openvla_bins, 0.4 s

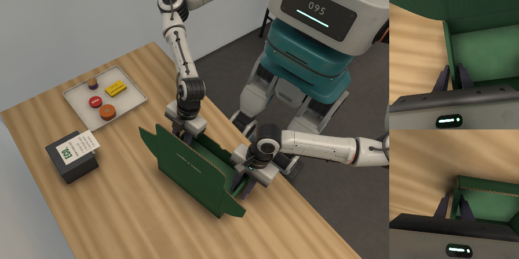R -53 60 1057, -18 66 73, 76 56 -32, 30. L 140 193 981, -18 66 73, -76 -56 32, 30. Base. Camera 947, 4 -53 -85

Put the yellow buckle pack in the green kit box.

130 99 84 129 131 131 82 132 100 83 128 128 128 74 128 128 128
